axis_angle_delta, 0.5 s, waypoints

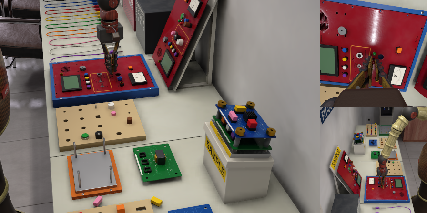R 513 326 896, 0 0 -100, 91 42 0, 7. Base. Camera 736 -1279 1744, -2 84 -54, 100 3 1

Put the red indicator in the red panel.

position: 0.0 0.0 -1.5; gripper: 0.0
base: 0.0 0.0 0.0
